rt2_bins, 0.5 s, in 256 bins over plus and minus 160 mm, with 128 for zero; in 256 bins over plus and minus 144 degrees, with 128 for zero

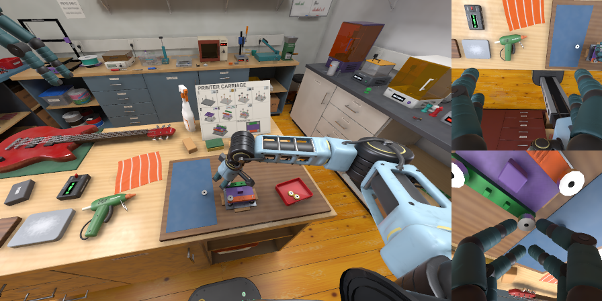R 462 -68 957, 23 18 -96, -63 78 0, 22, tips 19 -19 131, 19 19 131, -19 9 128, -19 -9 128. L 476 304 1351, 0 0 -100, 0 -100 0, 112, tips 19 66 131, 19 -66 131, -19 -66 131, -19 66 131. Base. Head -10 45. Camera 134 -14 1449, 69 -12 -71, -17 -98 0

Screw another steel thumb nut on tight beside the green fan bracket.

0 115 130 129 128 128 181 187 128 127 128 128 129 128 128 134 130 128 122 130 128 128 128 128 128 128 0 128 128 128 128 128 128 128 128 128 128 128 128 128 128 128 128 128
